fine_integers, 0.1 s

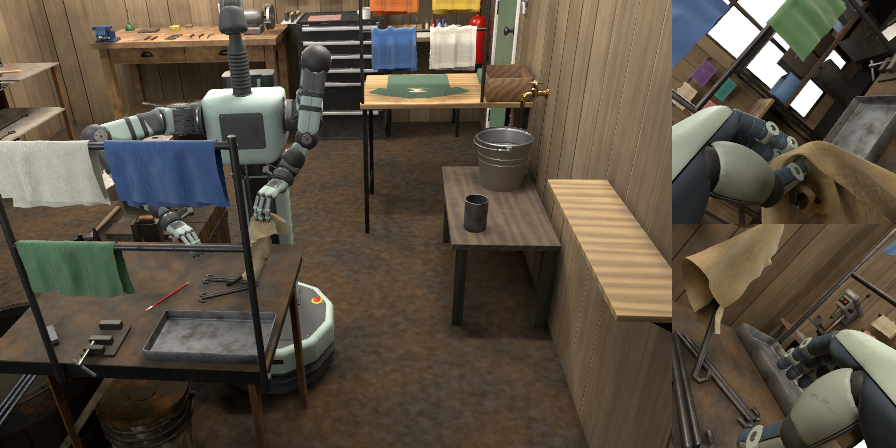R 452 -125 820, 33 40 -86, 70 51 51, 59, tips 12 3 105, 18 75 106, 3 75 105, -11 76 102. L 503 98 962, 34 -24 -91, -84 37 -41, 0, tips 17 -38 102, 22 -49 106, 4 -49 105, -11 -43 103. Base. Camera 1969 364 1724, -88 -3 -47, -1 100 -4
45206,-12463,82049,12743,26154,7889,5947,1245,321,10484,1753,7520,10569,341,7537,10543,-1057,7612,10242,50349,9823,96153,-15760,24623,-5823,0,1680,-3759,10188,2174,-4929,10580,387,-4907,10500,-1100,-4336,10261,0,0,0

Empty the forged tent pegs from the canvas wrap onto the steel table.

45149,-11983,82236,13748,25898,8779,5230,1246,681,10484,1752,7379,10569,340,7339,10543,-1059,7552,10242,50378,9799,96504,-15706,24542,-5981,18,1598,-5683,9171,1678,-3233,9847,348,-4198,10138,-1065,-4380,10204,3,2,1
